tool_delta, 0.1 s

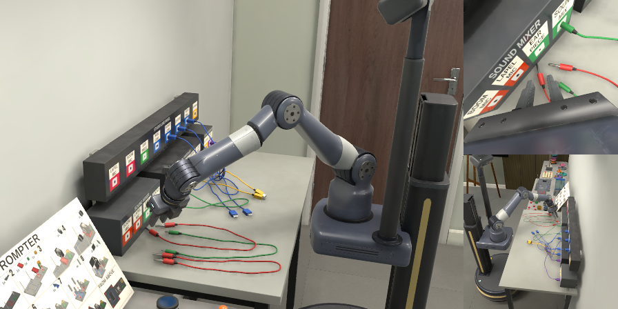R -195 701 1356, -38 82 43, 74 0 67, 28. Base. Camera 758, 1 34 94, 100 -3 0

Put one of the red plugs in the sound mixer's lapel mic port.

R494496514500500500500 B500500500
